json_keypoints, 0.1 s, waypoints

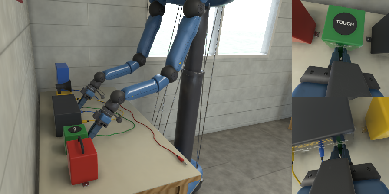R 646 -95 860, 63 9 -77, 0 -99 -12, 14. L 646 291 860, 62 6 -78, 1 -100 -7, 14. Base. Camera 814 1262 1405, -40 -86 -33, -91 40 5
{"right": {"points": [570.5, -105.8, 953.1, 645.9, -77.6, 862.5, 646.0, -111.5, 858.4]}, "left": {"points": [571.4, 283.5, 953.5, 646.1, 273.6, 858.5, 645.9, 308.0, 861.0]}, "base": [0.0, 0.0, 0.000]}

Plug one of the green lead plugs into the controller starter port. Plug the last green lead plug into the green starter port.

{"right": {"points": [569.5, -106.1, 953.5, 645.2, -69.0, 864.2, 645.3, -120.8, 858.0]}, "left": {"points": [569.4, 283.2, 953.0, 645.3, 264.8, 858.4, 645.1, 316.1, 862.2]}, "base": [-0.1, 0.0, 0.000]}
